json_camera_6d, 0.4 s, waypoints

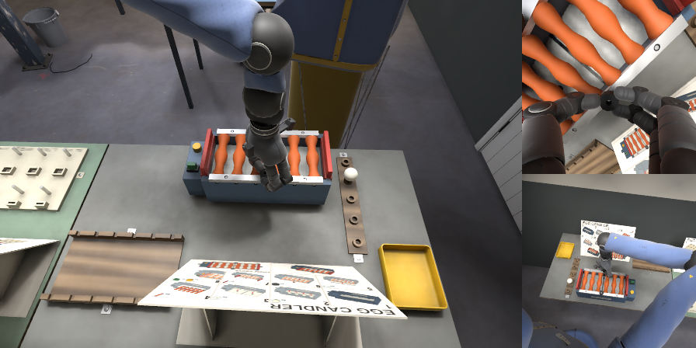R 11 5 738, 2 56 83, 59 66 -46, 17, tips 0 -23 159, 15 16 160, -15 15 160. Base. Camera 1570, -2 -56 -83
{"arm": {"position": [0.011, 0.005, 0.738], "rotation": [0.806, -0.501, 0.314, 0.591, 0.664, -0.459], "gripper": 0.017, "thumb": [0.000, -0.023, 0.159], "index": [0.015, 0.016, 0.160], "middle": [-0.015, 0.015, 0.160]}, "base": [0.000, 0.000, 0.000]}

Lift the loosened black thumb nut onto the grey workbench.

{"arm": {"position": [0.011, 0.003, 0.735], "rotation": [0.173, -0.822, 0.542, 0.985, 0.133, -0.112], "gripper": 0.002, "thumb": [0.000, -0.012, 0.153], "index": [0.015, 0.007, 0.155], "middle": [-0.015, 0.004, 0.155]}, "base": [0.000, 0.000, 0.000]}
